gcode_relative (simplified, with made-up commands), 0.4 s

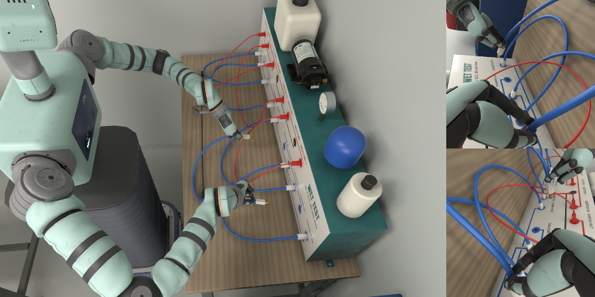R 534 -160 131, 52 -15 -84, 28 96 0, 0, tips 13 31 105, 13 49 106, 5 38 53. L 522 78 149, 53 15 -83, -26 97 1, 0, tips 11 -28 106, 19 -44 106, 5 -37 53. Base. Camera 409 -564 1011, 5 57 -82, 100 -9 0

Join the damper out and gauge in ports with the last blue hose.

T1 G91 G1 X36.9 Y-15.8 Z-22.1 A-0.1 B0.3 C8.5 S0.0
T2 G91 G1 X40.2 Y-18.2 Z-27.8 A0.1 B0.3 C-4.7 S0.0
